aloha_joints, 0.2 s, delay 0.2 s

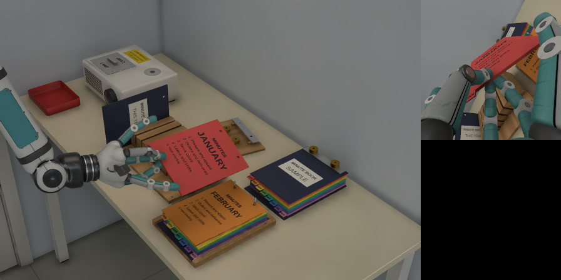R joints 58 57 97 133 64 45, 582 -515 947, 95 -28 -14, 0 46 -89, 1, tips 0 -8 145, 89 -29 145, 5 6 146, -6 7 147, -89 -29 145. Torso joints 708. Base. Camera -52 -1415 1756, 54 62 -57, 76 -65 1
[1.005, 1.001, 1.696, 2.321, 1.109, 0.783, 0.01, 0.000, -0.008, 0.145, 0.089, -0.029, 0.145, 0.005, 0.006, 0.146, -0.006, 0.007, 0.147, -0.089, -0.029, 0.145, 0.708, 0.000, 0.000, 0.000]

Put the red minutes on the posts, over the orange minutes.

[1.024, 1.171, 1.542, 2.387, 1.170, 0.439, 0.12, -0.001, 0.018, 0.125, 0.089, -0.029, 0.145, -0.011, -0.016, 0.126, 0.009, -0.013, 0.131, -0.089, -0.029, 0.145, 0.708, 0.000, 0.000, 0.000]
